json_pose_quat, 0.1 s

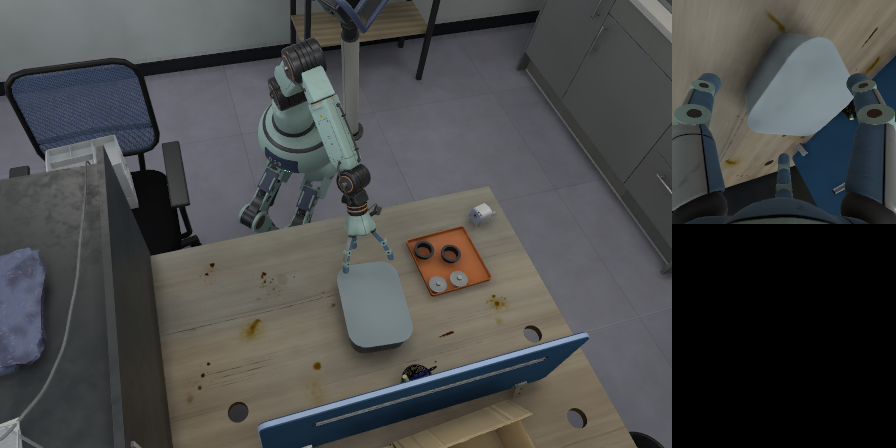R 353 494 886, 33 39 -86, 58 64 51, 142, tips 0 -82 147, 71 41 147, -71 41 147. Base. Camera 1167 743 2262, -52 -23 -82, -47 88 6
{"arm": {"position": [0.353, 0.494, 0.886], "rotation": [0.089, 0.345, 0.900, 0.250], "gripper": 0.142, "thumb": [0.000, -0.082, 0.147], "index": [0.071, 0.041, 0.147], "middle": [-0.071, 0.041, 0.147]}, "base": [0.000, 0.000, 0.000]}

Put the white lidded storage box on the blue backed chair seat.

{"arm": {"position": [0.369, 0.510, 0.849], "rotation": [0.094, 0.343, 0.898, 0.260]}}
